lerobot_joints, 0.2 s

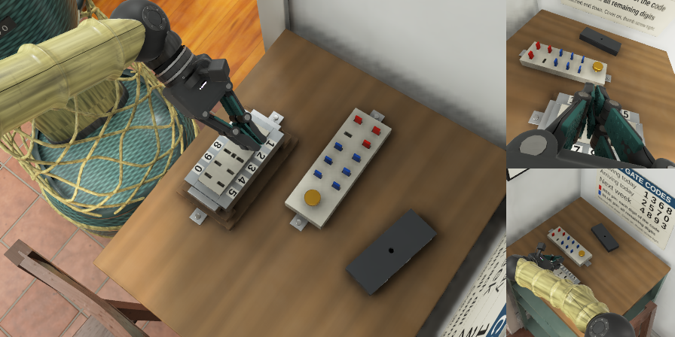R joints 117 7 67 122 53 72 114, 627 207 97, 72 18 -67, 24 -97 0, 3. Torso joints 593. Camera 954 64 858, -34 14 -93, 62 77 -11
{"j1.pos": 116.6, "j2.pos": 6.8, "j3.pos": 66.7, "j4.pos": 122.1, "j5.pos": 52.9, "j6.pos": 72.3, "j7.pos": 114.0, "grip.pos": 2, "t1.pos": 593.2}

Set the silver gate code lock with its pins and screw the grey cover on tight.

{"j1.pos": 116.0, "j2.pos": 6.5, "j3.pos": 66.2, "j4.pos": 122.1, "j5.pos": 51.9, "j6.pos": 72.4, "j7.pos": 114.5, "grip.pos": 0, "t1.pos": 593.2}
